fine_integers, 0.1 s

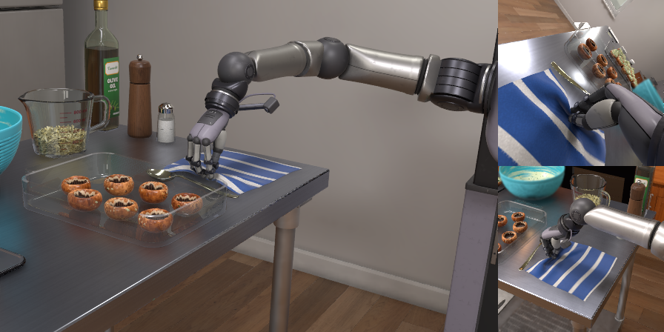R 559 -470 943, 0 0 -100, 100 -4 0, 0, tips 12 31 105, 20 41 105, 3 40 105, -11 38 102. Camera 1538 162 1328, -83 -47 -30, -50 86 5
55934,-47021,94308,-22587,-21809,-61,0,1244,3118,10512,1986,4064,10498,263,4000,10498,-1056,3840,10180

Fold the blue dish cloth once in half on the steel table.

55644,-47078,94816,-22859,-22075,-676,0,1401,4528,10039,1717,3232,10127,325,3680,10327,-1050,3858,10216
